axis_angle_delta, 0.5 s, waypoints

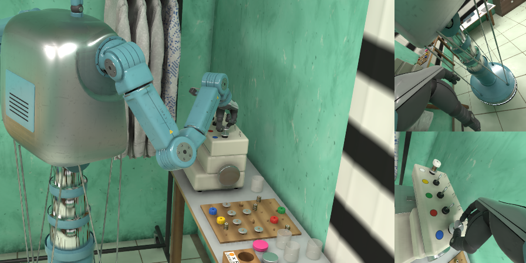R 450 -280 988, 1 0 -100, 99 14 0, 11, tips 17 28 107, 17 64 108, 7 44 63. L 128 262 828, -1 9 -100, 8 99 9, 96, tips 15 12 123, 21 -106 124, 4 -106 125. Base. Camera -889 -1500 1752, 64 65 -40, 73 -68 6

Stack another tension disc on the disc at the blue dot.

right position: 0.0 0.0 -1.8; gripper: 0.0; thumb: 0.0 0.6 -0.3; index: 0.1 -0.6 -0.2; middle: 0.0 0.0 0.0
left position: 0.0 -0.1 0.0
base: 0.0 0.0 0.0
